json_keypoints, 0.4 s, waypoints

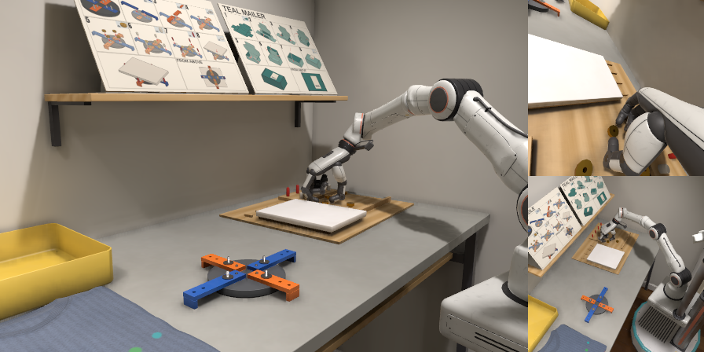R 778 -60 12, -1 0 -100, 50 87 0, 17, tips 24 39 155, 25 94 157, 8 62 105, -14 57 93, -31 55 85. Base. Camera -263 913 358, 81 -56 -18, -57 -82 0
{"arm": {"points": [778.8, -59.9, 132.0, 768.6, -75.8, 12.0, 787.3, -43.5, 12.0], "thumb": [24.4, 39.2, 154.8], "index": [24.7, 93.8, 156.6], "middle": [8.4, 61.7, 105.5], "ring": [-14.2, 57.4, 93.5], "little": [-30.6, 55.2, 84.6]}, "base": [0.0, 0.0, 0.000]}

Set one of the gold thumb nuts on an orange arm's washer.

{"arm": {"points": [776.1, -57.8, 122.5, 765.9, -73.7, 2.6, 784.7, -41.3, 2.5], "thumb": [24.4, 38.8, 154.8], "index": [24.7, 93.8, 156.5], "middle": [8.3, 61.7, 105.6], "ring": [-14.3, 58.2, 92.9], "little": [-29.9, 55.3, 84.0]}, "base": [0.0, 0.1, 0.000]}
